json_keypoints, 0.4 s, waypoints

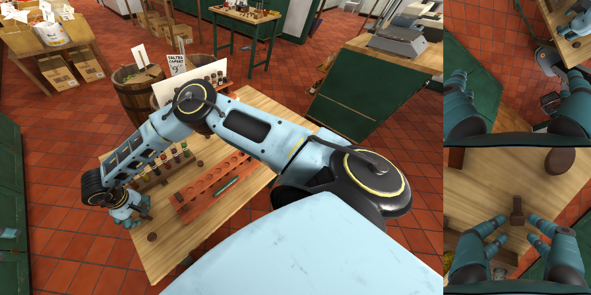R 417 76 17, 0 -1 -100, -49 87 -1, 34, tips 19 -25 131, 19 25 131, -19 25 131, -19 -25 131. L 435 298 252, 0 0 -100, -59 -81 0, 112, tips 19 82 121, 19 -82 121, -19 -82 121, -19 81 121. Base. Head -39 52. Camera 112 -46 589, 47 -39 -79, -64 -77 0
{"right": {"points": [416.7, 76.8, 137.2, 430.5, 52.4, 17.4, 403.9, 99.7, 17.0], "thumb": [18.6, -25.2, 131.0], "index": [18.6, 25.2, 131.0], "middle": [-18.6, 25.2, 131.0], "ring": [-18.6, -24.6, 131.2]}, "left": {"points": [435.0, 298.2, 371.5, 396.2, 244.6, 251.7, 473.6, 351.2, 251.4], "thumb": [18.6, 82.3, 121.2], "index": [18.6, -82.4, 121.2], "middle": [-18.6, -82.2, 121.3], "ring": [-18.6, 81.1, 121.2]}, "base": [0.0, 0.0, 0.000], "head": [-0.689, 0.906]}

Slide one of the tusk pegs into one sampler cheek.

{"right": {"points": [416.7, 76.8, 137.2, 427.0, 58.7, 17.4, 407.4, 93.6, 17.1], "thumb": [18.5, -17.8, 131.2], "index": [18.6, 18.5, 131.1], "middle": [-18.6, 16.5, 131.0], "ring": [-18.6, -17.9, 131.2]}, "left": {"points": [435.2, 298.4, 371.4, 396.3, 244.8, 251.6, 473.7, 351.4, 251.2], "thumb": [17.9, 82.2, 121.2], "index": [18.6, -82.0, 121.4], "middle": [-18.6, -82.5, 121.1], "ring": [-18.6, 82.4, 120.0]}, "base": [0.0, -0.1, 0.000], "head": [-0.686, 0.906]}
